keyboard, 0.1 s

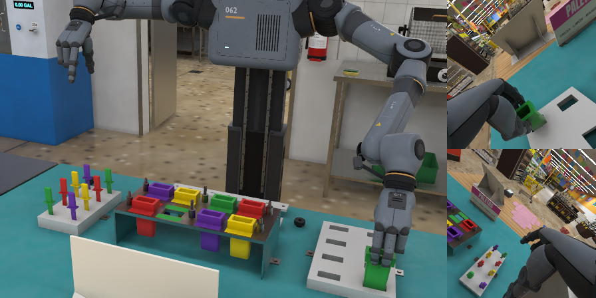R -369 252 1202, 0 100 0, -25 0 -97, 71, tips 17 -13 122, 29 105 124, 6 44 75, -13 40 67. L 341 518 806, 0 100 0, 32 0 95, 27, tips 17 -23 123, 25 -67 125, 6 -66 125, -13 -40 62. Base. Camera 622, 1 35 94, 100 -4 0

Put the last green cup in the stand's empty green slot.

L> a2 r16 w1 x15 ring 0 0 -2
